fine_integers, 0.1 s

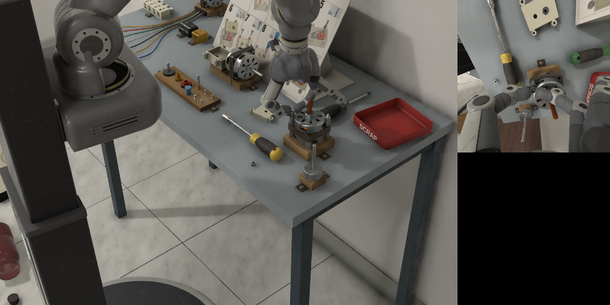R 507 -10 100, 0 0 -100, 100 -9 0, 7, tips 0 -17 158, 30 120 161, 0 14 160, -30 121 160. Camera -217 -1133 1046, 34 70 -62, 88 -47 -4
50660,-995,10033,-23164,-21176,-47,744,0,-1667,15761,3034,11976,16144,0,1408,16007,-3034,12126,15983

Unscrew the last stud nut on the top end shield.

50662,-984,10024,-22831,-21534,-46,0,0,-1174,15763,3034,12460,15731,0,940,16009,-3034,12440,15636
